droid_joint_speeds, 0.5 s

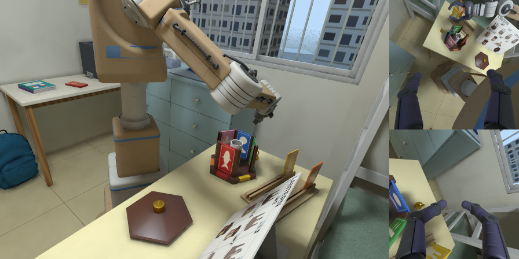R joints 40 46 -63 88 -20 -5 87, 524 -192 240, 61 59 -53, 69 -6 72, 29, tips 0 -23 146, 0 23 146. L joints 107 36 -57 142 -80 24 -93, 263 100 521, 14 -47 -87, -55 -77 33, 126, tips 0 75 146, 0 -74 147. Torso joints 656. Base. Camera -94 -896 597, 35 82 -45, 93 -35 7

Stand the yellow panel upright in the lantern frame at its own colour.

[-0.17, 0.00, 0.12, -0.05, 0.19, -0.12, 0.51, 0.77, 0.000, 0.000, 0.000, 0.000, 0.000, 0.000, 0.00, 0.00, 0.00, 0.00, 0.00, 0.00, 0.00, 0.00, 0.000, 0.000, 0.000, 0.000, 0.000, 0.000, 0.000, 0.000, 0.000, 0.000]
